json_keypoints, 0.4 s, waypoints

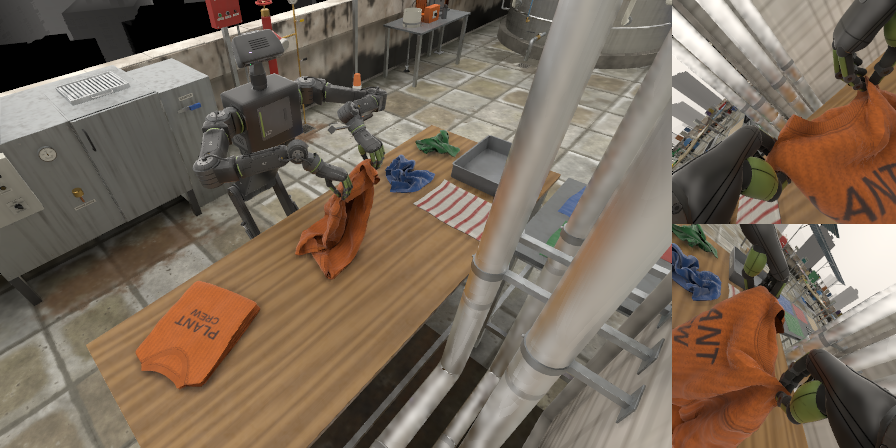R 572 -92 293, 22 0 -97, 58 80 13, 0, tips 15 45 122, 20 60 125, 5 60 125, -13 55 121, -28 57 109. L 541 106 293, 22 0 -98, -97 9 -22, 2, tips 16 -44 121, 20 -62 125, 4 -61 124, -13 -56 122, -27 -58 109. Base. Camera 1318 -796 1113, -54 49 -68, 70 72 -4
{"right": {"points": [545.4, -92.0, 410.1, 566.4, -100.3, 291.8, 578.1, -84.0, 294.5], "thumb": [15.2, 44.8, 121.5], "index": [20.1, 60.4, 125.3], "middle": [4.7, 59.9, 125.0], "ring": [-12.7, 55.0, 121.4], "little": [-27.8, 56.8, 109.0]}, "left": {"points": [514.3, 106.1, 410.4, 530.0, 106.7, 290.9, 551.4, 104.7, 295.8], "thumb": [15.5, -44.3, 121.0], "index": [19.6, -61.7, 125.5], "middle": [4.5, -61.0, 124.4], "ring": [-12.5, -56.1, 121.5], "little": [-27.5, -57.9, 109.4]}, "base": [0.0, 0.0, 0.000]}

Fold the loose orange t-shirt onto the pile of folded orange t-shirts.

{"right": {"points": [534.2, -98.5, 437.6, 558.3, -106.9, 320.0, 570.2, -91.1, 323.0], "thumb": [18.2, 66.7, 110.6], "index": [20.3, 44.4, 118.7], "middle": [4.9, 51.9, 121.6], "ring": [-12.7, 54.0, 121.4], "little": [-27.9, 55.8, 108.9]}, "left": {"points": [507.4, 101.7, 438.8, 527.1, 102.7, 320.1, 546.4, 100.8, 324.9], "thumb": [18.8, -64.6, 111.0], "index": [19.6, -43.5, 118.5], "middle": [4.1, -54.4, 121.5], "ring": [-12.5, -56.7, 121.5], "little": [-27.5, -58.6, 109.5]}, "base": [0.0, -0.2, 0.000]}
